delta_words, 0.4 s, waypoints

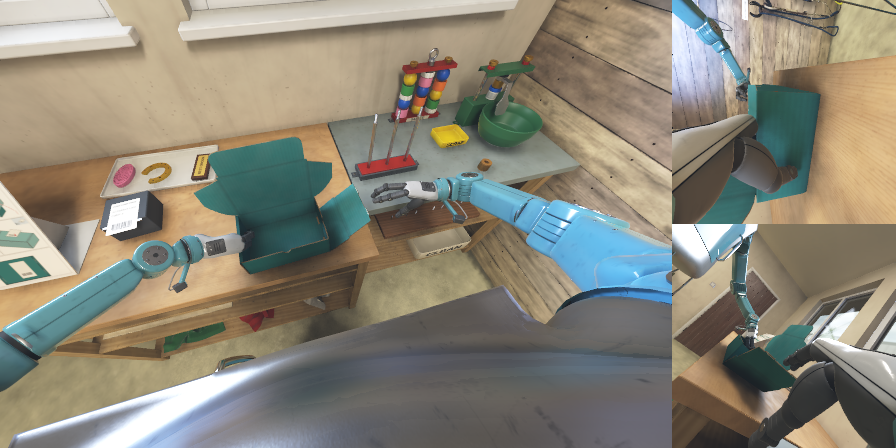R 153 531 403, -71 71 -2, -71 -71 -1, 96, tips 15 -12 123, 21 104 125, 4 107 125. L -271 574 321, 1 73 68, -99 10 -10, 3, tips 15 -38 123, 23 -57 125, 5 -56 125. Base. Head -15 57. Camera 609, 0 84 54, 100 0 0

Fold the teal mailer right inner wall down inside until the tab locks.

R left 3 down 5 away 4 tipaway 0t500499500i500501500m500500500 L down 8 near 2 cw 1 close 3t503475489i497518492m500509496 B500500500
